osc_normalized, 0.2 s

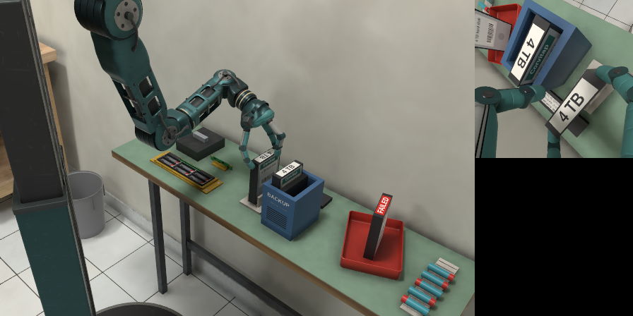R 479 32 175, 26 -49 -83, -41 73 -56, 82, tips 0 -21 146, 56 32 153, -55 32 153. Base. Camera -1 -1007 927, 28 78 -56, 95 -32 3

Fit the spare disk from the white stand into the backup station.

[-0.003, -0.001, 0.188, 0.000, 0.000, 0.000, 0.09, 0.000, 0.000, 0.000, 0.000, 0.000, 0.000, 0.000, 0.000, 0.000, 0.000, 0.000, 0.000]
